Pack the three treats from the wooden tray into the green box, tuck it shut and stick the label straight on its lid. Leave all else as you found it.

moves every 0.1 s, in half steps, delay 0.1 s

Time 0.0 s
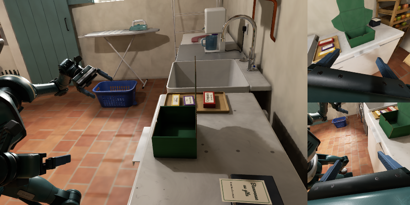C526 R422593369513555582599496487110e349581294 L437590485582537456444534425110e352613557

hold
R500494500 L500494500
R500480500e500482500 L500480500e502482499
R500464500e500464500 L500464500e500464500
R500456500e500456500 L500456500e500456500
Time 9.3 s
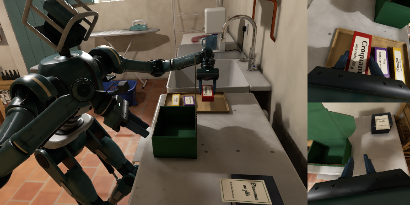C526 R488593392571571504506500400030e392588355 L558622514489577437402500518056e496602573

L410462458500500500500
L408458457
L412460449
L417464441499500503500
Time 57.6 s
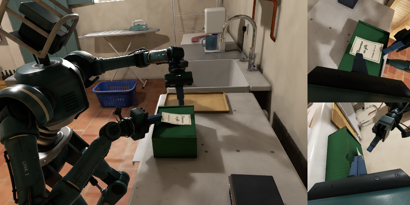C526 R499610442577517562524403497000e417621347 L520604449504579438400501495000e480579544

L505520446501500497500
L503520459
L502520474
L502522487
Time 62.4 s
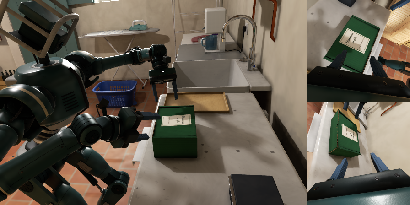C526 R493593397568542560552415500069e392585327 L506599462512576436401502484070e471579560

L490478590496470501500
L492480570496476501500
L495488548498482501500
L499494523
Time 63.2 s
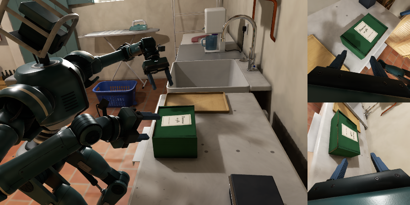C526 R493593397568542560552415500069e392585327 L504594482527574438408500461070e455577578

hold
hold
hold
hold
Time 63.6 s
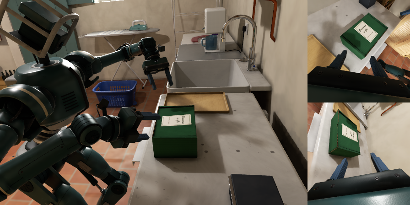C526 R493593397568542560552415500069e392585327 L504594482526574438408500461070e455577578

hold
hold
hold
hold
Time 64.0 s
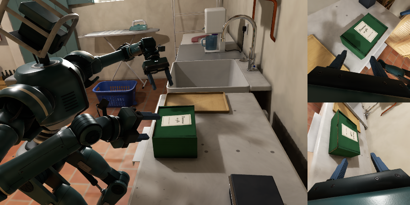C526 R493593397568542560552415500069e392585327 L504594482526574438408500461070e455577578

done
